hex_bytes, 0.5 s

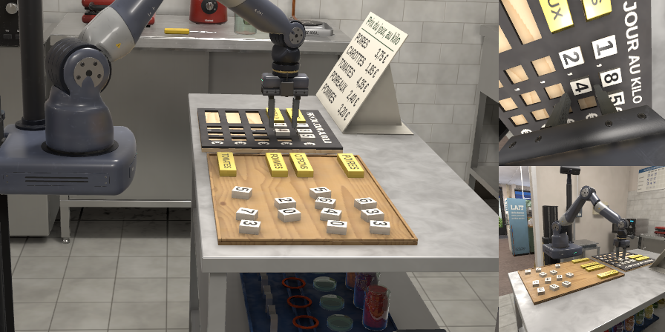R 105 543 2001, 0 100 0, 100 0 9, 46. Base. Camera 594, 1 31 95, 100 -4 0

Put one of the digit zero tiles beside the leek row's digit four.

2B276C75B800807728956800800800
